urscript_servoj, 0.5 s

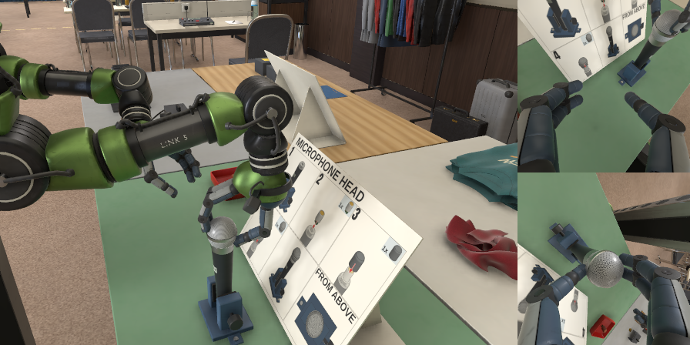R joints -4 1 103 -3 -98 -158, 408 -174 204, -52 17 -84, -80 27 55, 43, tips 0 -31 144, 12 29 146, -12 30 146. L joints -15 -29 117 57 -73 40, 348 21 200, 57 -42 -71, -60 -80 0, 60, tips 0 39 146, 12 -38 147, -12 -37 147. Torso joints 816. Base. Camera 333 -773 632, 19 86 -46, 98 -21 1
servoj([-0.0724, 0.0211, 1.7966, -0.0485, -1.7042, -2.7575]) # right
rq_move(168) # right
set_thumb([0.000, -0.031, 0.144]) # right
set_index([0.012, 0.029, 0.146]) # right
set_middle([-0.012, 0.030, 0.146]) # right
servoj([-0.2592, -0.5145, 2.0348, 0.9877, -1.2746, 0.7038]) # left
rq_move(135) # left
set_thumb([0.000, 0.039, 0.146]) # left
set_index([0.012, -0.038, 0.147]) # left
set_middle([-0.012, -0.037, 0.147]) # left
set_torso([0.816])
set_base([0.000, 0.000, 0.0000])

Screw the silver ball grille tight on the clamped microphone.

servoj([0.0383, -0.0914, 1.9175, -0.1143, -1.7801, -1.9697]) # right
rq_move(198) # right
set_thumb([0.000, -0.003, 0.134]) # right
set_index([0.012, 0.008, 0.140]) # right
set_middle([-0.012, 0.007, 0.140]) # right
servoj([-0.2583, -0.5156, 2.0349, 0.9882, -1.2747, 0.7021]) # left
rq_move(134) # left
set_base([0.000, 0.000, -0.0001])
